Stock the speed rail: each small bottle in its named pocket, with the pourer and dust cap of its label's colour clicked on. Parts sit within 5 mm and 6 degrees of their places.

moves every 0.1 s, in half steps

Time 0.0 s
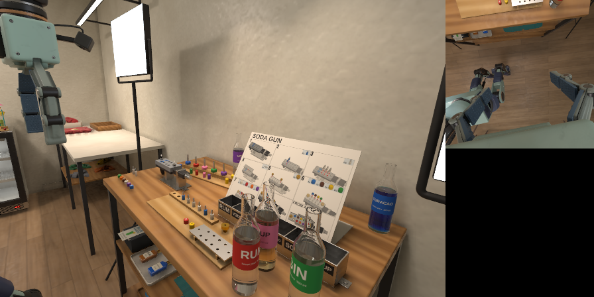C514 R424521349500600500576500435138e342452383

hold
R500496500
R500484500e500484500
R500468500e500466500
R500454500e500456500
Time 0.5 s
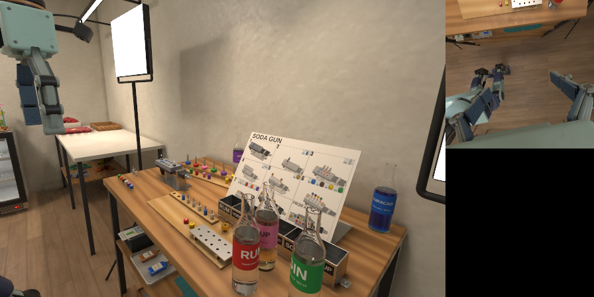C514 R424517349500600500576500435138e342449383

R500446500e500458500
R500452500e500460500
R500460500e500460500
R500462500e500460500
R500462500e500460500
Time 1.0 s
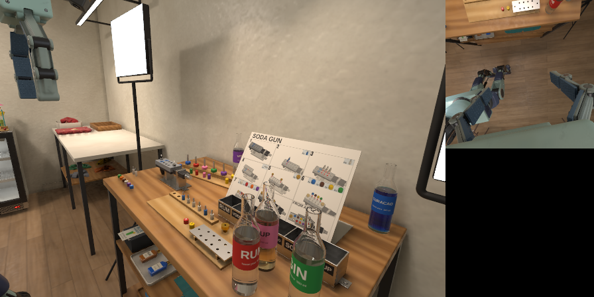C514 R424503349500600500576500435138e342437383

R500460500e500460500
R500462500e500460500
R500464500e500460500
R500474500e500460500
hold
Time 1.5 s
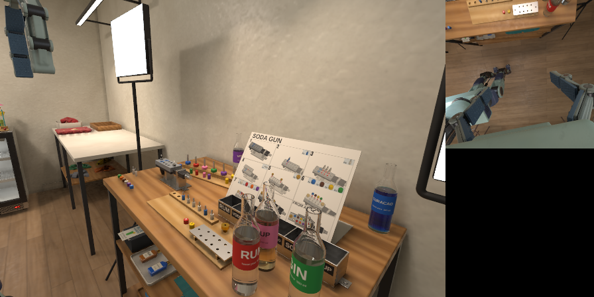C514 R424494349500600500576500435138e342427383

hold
hold
hold
hold
R508502528503500497500
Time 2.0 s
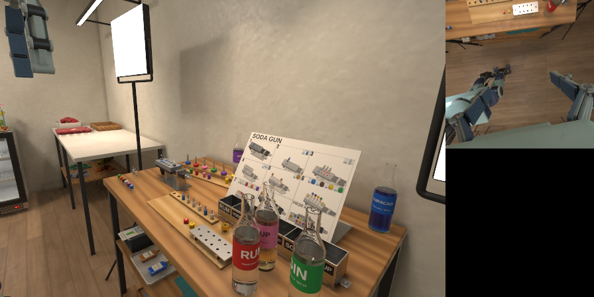C514 R423495349500600500576500435138e342426383

R514506559506500496460
R518510588507498492460
R521512602509498490460
R523512609511500491460
R526512612513502492460
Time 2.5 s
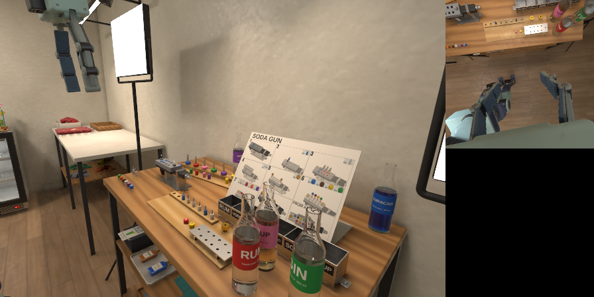C514 R429497372507600507576500435101e338425385

R525512609514502490460
R525512611514502488466
R523512611512504489500
R525512609512506489500
R525514611514508488500
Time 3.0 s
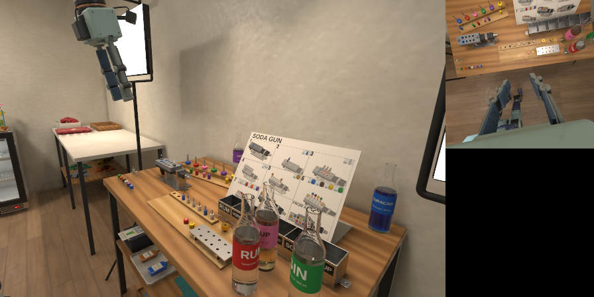C514 R436501405518597519573500432052e336425388

R525512611514508488500
R523512609513510487500
R525512609513510487500
R525512609513510487500
R524512607513512487500
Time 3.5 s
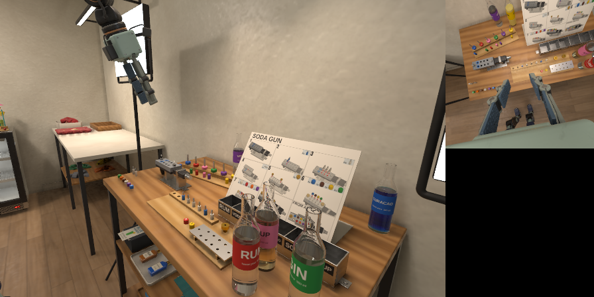C514 R443505434530592527566500425052e338425392

R525512611511512487500
R525512611511512487500
R525512609511512487500
R526512605511512487500
R521510589508510490500
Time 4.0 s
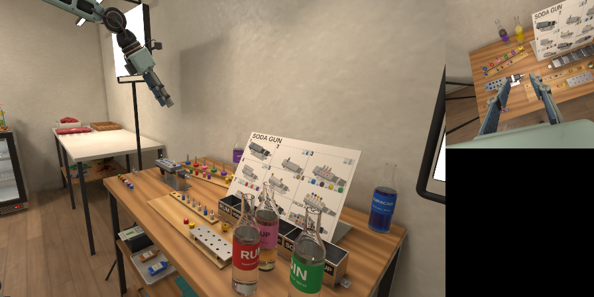C514 R450509464543585530557500418052e343428402

R517508569505508491500
R509502537
R504500512503502497500
hold
hold
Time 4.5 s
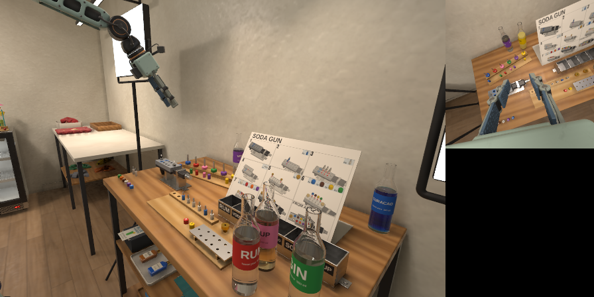C514 R451509471547583531554500416052e345430406

hold
B500499500
B501496499
B502493499
B503490498
R500500500 B504488498
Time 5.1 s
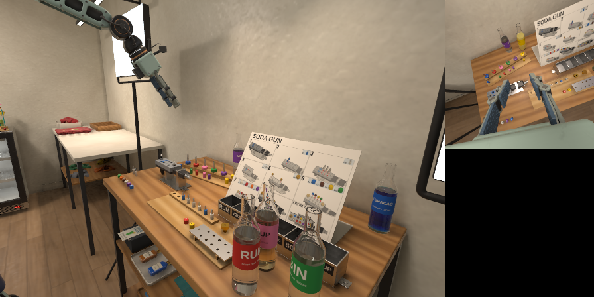C514 R454509469547583531554500416052e347429405

B504485498
B505483497
B505480497
B506477496
B507475496
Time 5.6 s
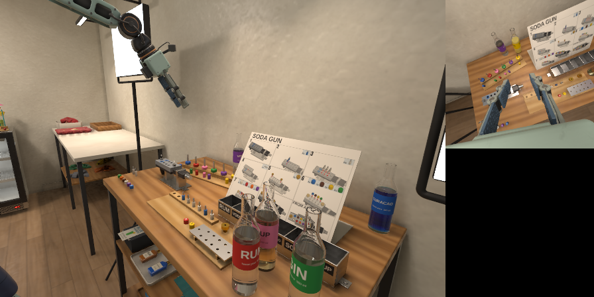C514 R464509463548583530553500415052e357429400

B508474496
B508472495
B508469495
B509467495
B510466494
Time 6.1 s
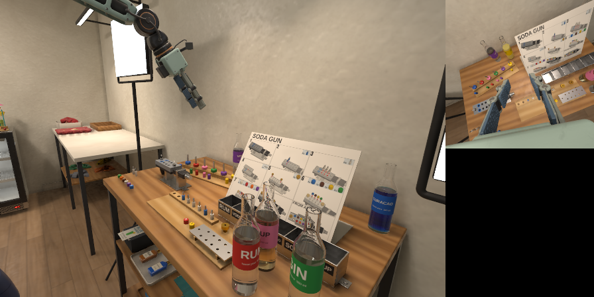C514 R481509453548583529552500415052e372429392

B510466494
B510464494
B510462494
B511461494
B511460493
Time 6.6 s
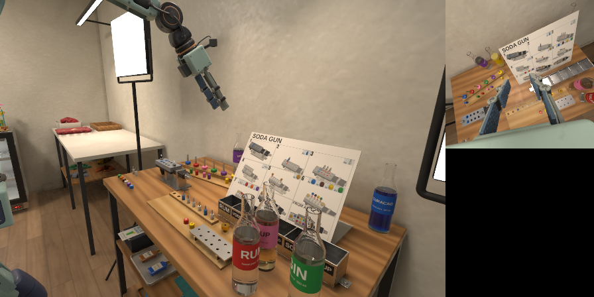C514 R499509442549583528550500413052e391429382

B511460493
B511460493
B511461494
B511460494
B511461494
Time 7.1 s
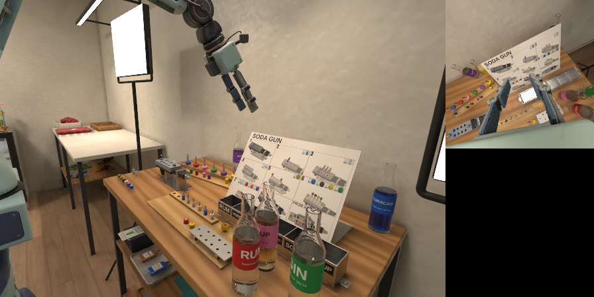C514 R523509426549583527548500412052e411429370

B511460493
B511461493
B510463494
B510463494
B510464494
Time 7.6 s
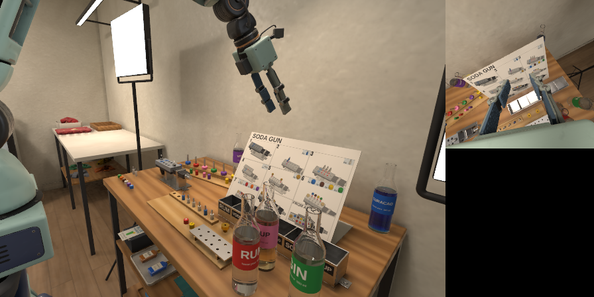C514 R544509412550583526546500411052e431429359

B510466494
B509468495
B509469495
B508471495
B507473495
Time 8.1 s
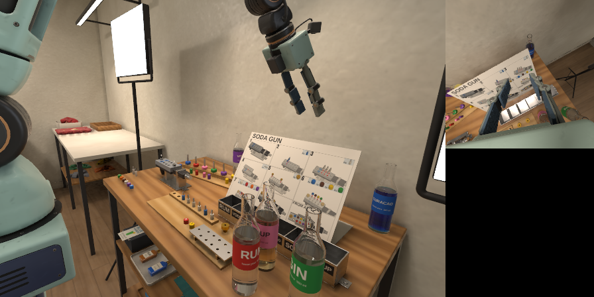C514 R561509399550583525544500410052e447429349

B507475496
B506478497
B506480497
B505483497
B504485497
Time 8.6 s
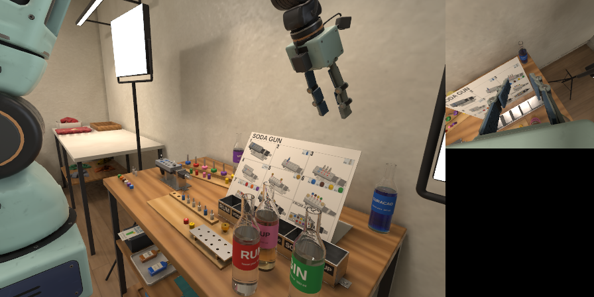C514 R571509391551583524543500410052e457429342

B503488498
B503490498
B502493499
B501496500
hold
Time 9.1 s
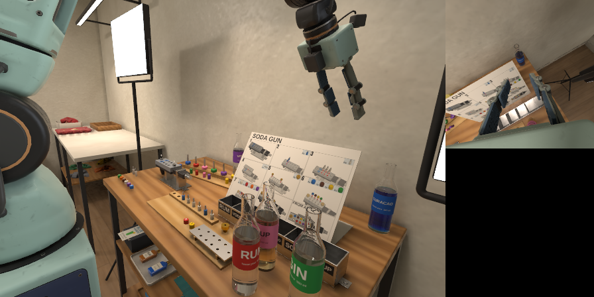C514 R577509387551583524542500409052e461429339

hold
hold
hold
R504502501
R519510507
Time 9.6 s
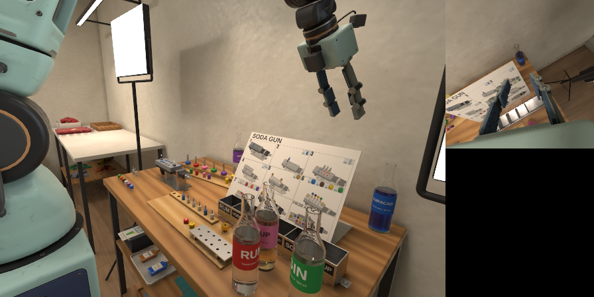C514 R577509387551583524542500409052e462430339

R540522517500500498500
R560536527501500496500
R573542533503500496500
R581546535503500494500
R584546533
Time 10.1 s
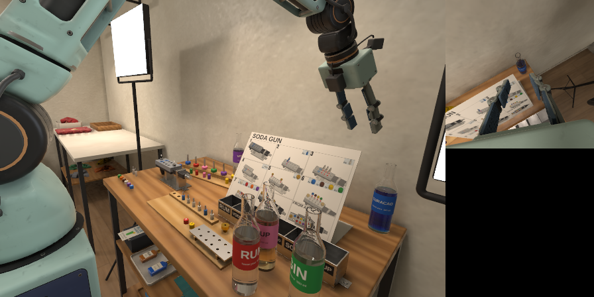C514 R595520395553581525542500409052e476438347

R581546535503500494500
R581546535503502494500
R581548535503502494500
R577548534503500494500
R578548532503500492500
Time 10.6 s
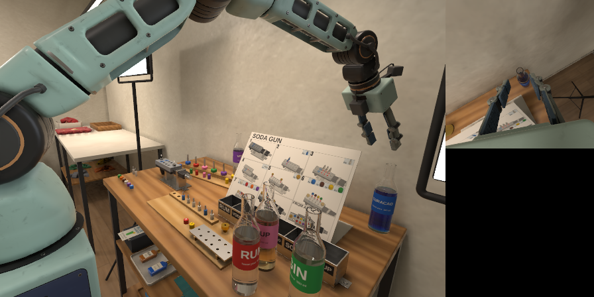C514 R617533404556579526542500409052e495458355

R576548532
R561542525503500494500
R546532518
R525514510
hold
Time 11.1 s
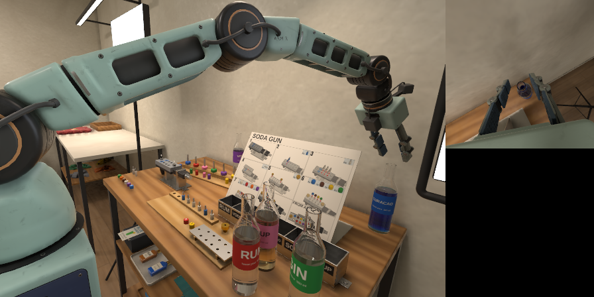C514 R629541409558577527541500409052e507478358

hold
hold
R502518502
R501538504
R502550502
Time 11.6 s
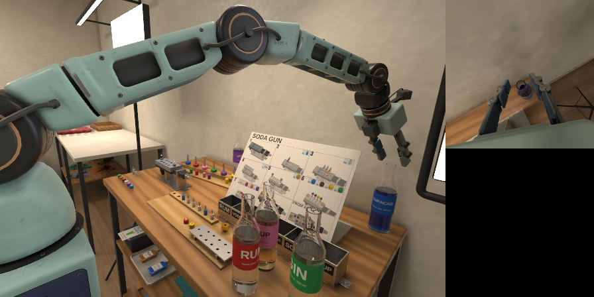C514 R629547410558577527542500409052e507479358

R500550502
R500542500
R500534500
R500518500
hold
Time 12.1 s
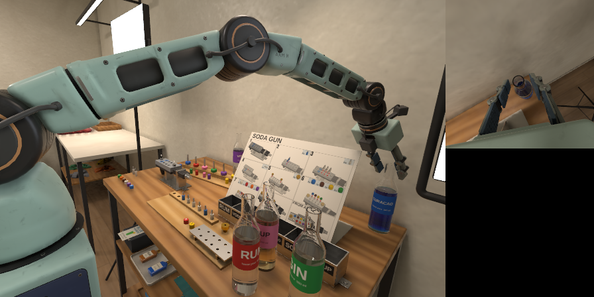C514 R629555410558577527542500409052e508482359

hold
R500500500500500500460
R500500498500500500460
R500500498500500500460
R500500500500500500460
hold
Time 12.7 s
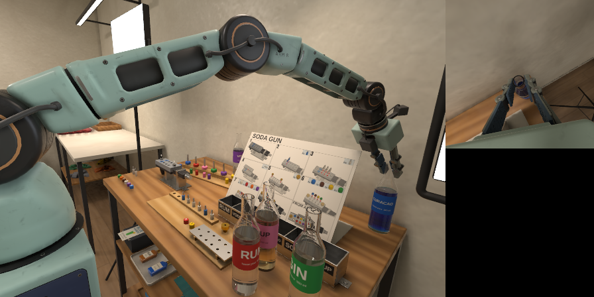C514 R629555410558577527542500409027e508482359

hold
R500500500
hold
hold
R500476500
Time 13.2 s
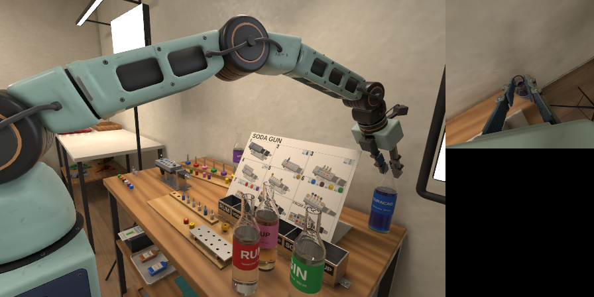C514 R629555410559577527542500409026e508482359

R500452500
R502422500
R496412497
R488416490
R476432477500502498500
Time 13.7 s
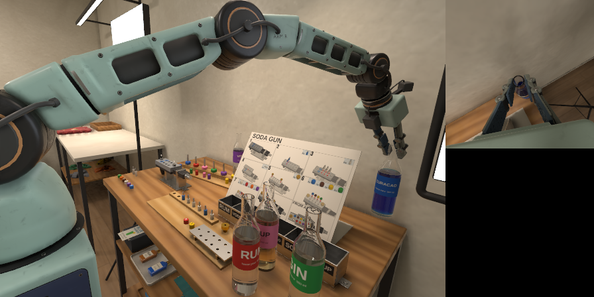C514 R629540409558577527541500409026e506475358

R455452456500504498500
R436468438500504498500
R425480428500504502500
R424484426499506504500
R421488427499506504500
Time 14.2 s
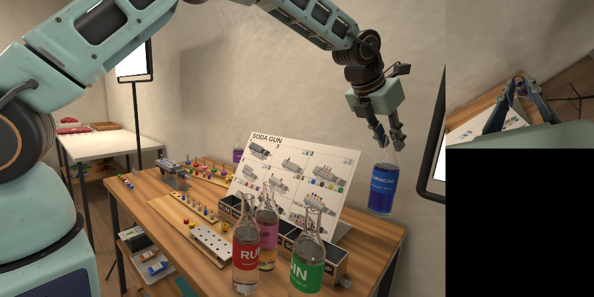C514 R614531395560576525538500408026e490450349

R417486431500506502500
R414484436
R412484448500502502500
R407490463
R402494481500498502500
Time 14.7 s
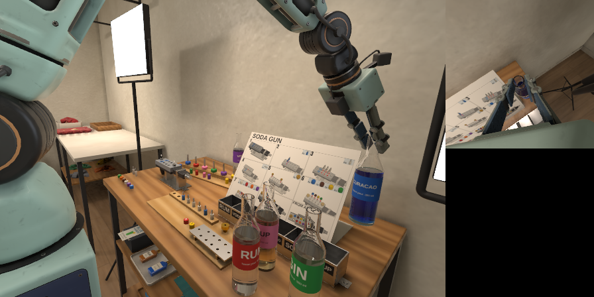C514 R591528379561576523535500406026e471433339

R398500501500494502500
R400506515500490502500
R400516527500488502500
R405520534500486502500
R404526538500484502500
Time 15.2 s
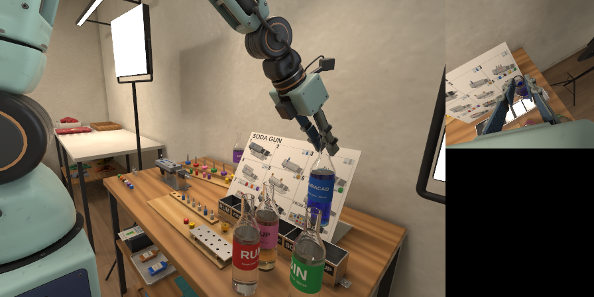C514 R564530381559576527542500409026e455426333

R410526537500484502500
R429520532500486502500
R451514524500490500500
R473508514500494500500
R485502505
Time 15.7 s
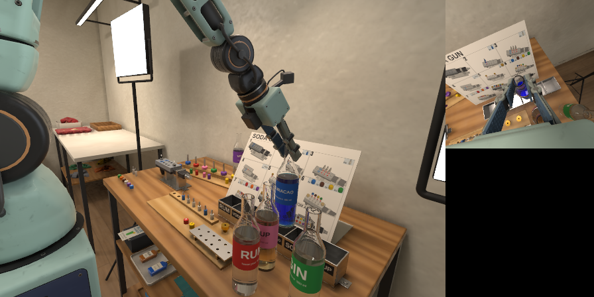C514 R545536389555576534552500415026e450425331

R494498501
hold
hold
R498508502
R497522504
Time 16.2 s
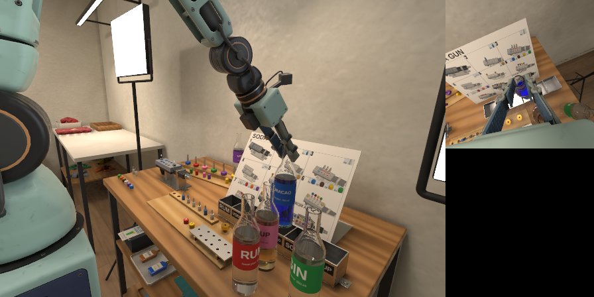C514 R544538390555576534553500415026e450425332

R498534502
R498542498
R498548498
R498554500
R498544500
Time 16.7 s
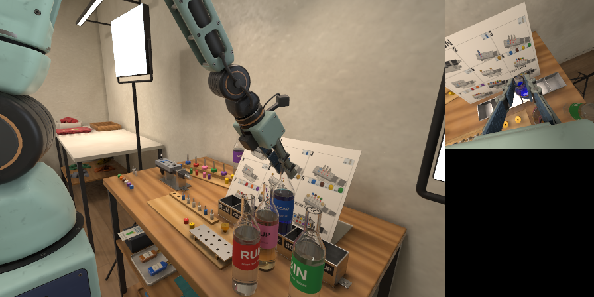C514 R544550390555576534553500415026e460428335

R498526500
R498508498
hold
hold
hold
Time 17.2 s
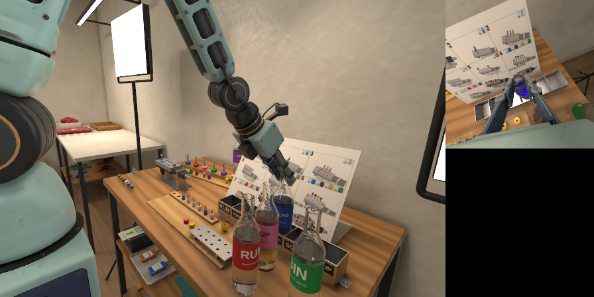C514 R544554390555576535553500415026e462429336

R500504500498500502523
hold
R500502500500500500500
hold
hold
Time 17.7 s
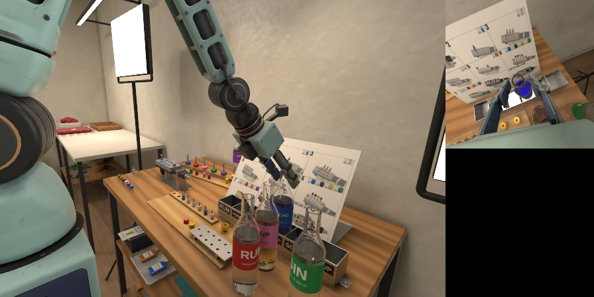C514 R544554390555576534553500415050e463429337

hold
hold
hold
R504482503
R509462506
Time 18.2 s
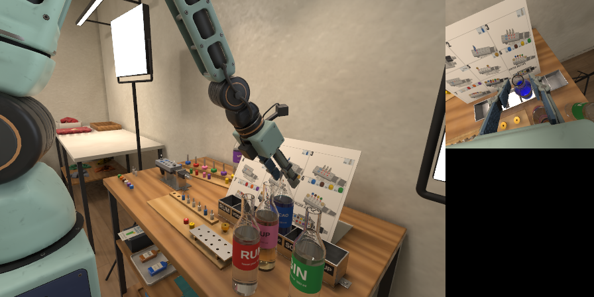C514 R544554390555577534553500415050e462429336

R519456518500498500500
R529462533
R531464554500494500500
R524466569500490500500
R520470562500492500500
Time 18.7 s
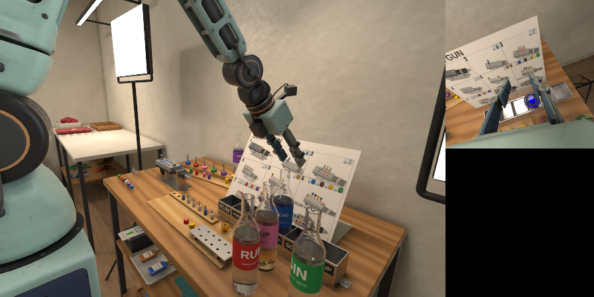C514 R551542401553577536557500418050e460429339

R513478551500494500500
R505488529
hold
hold
hold
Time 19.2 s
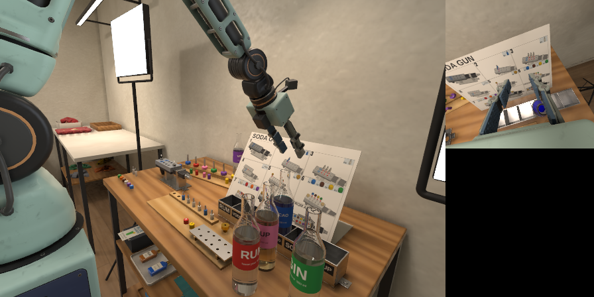C514 R552539408552577538559500419050e460430343

hold
B500502500
R500500500 B500505500
B500509500
B500513500
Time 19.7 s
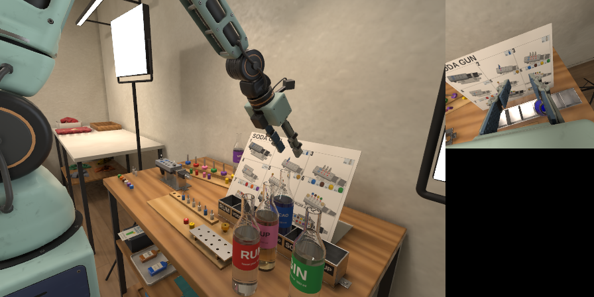C514 R551539410552577538559500419050e459430344

B501516499
B501520499
B501523499
B501526500
B501528499
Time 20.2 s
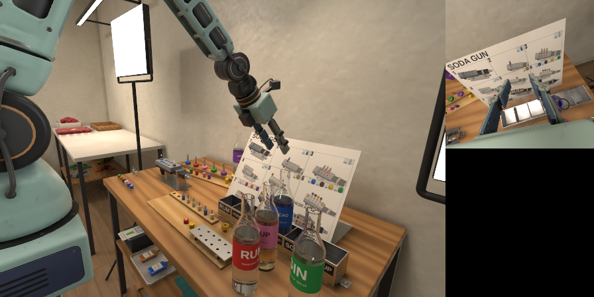C514 R543539419552577538559500419050e452430353

B501531499
B501533499
B501534499
B501536499
B501537499
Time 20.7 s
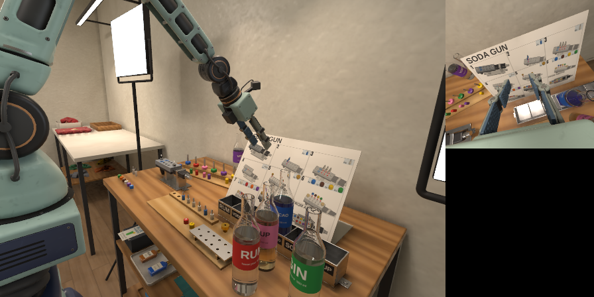C514 R532539433552577537558500419050e440430367

B501539499
B501539499
B501539499
B501538499
B501538499
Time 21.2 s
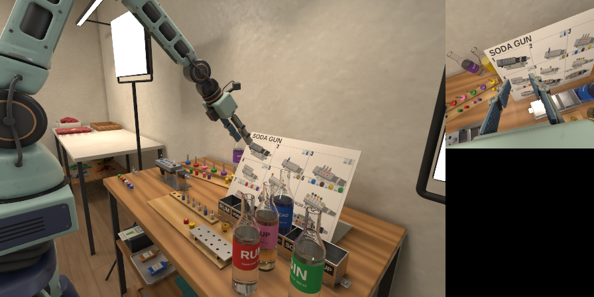C514 R520539448552577537558500418050e427430383

B501536499
B501535499
B501534499
B501532499
B501529499
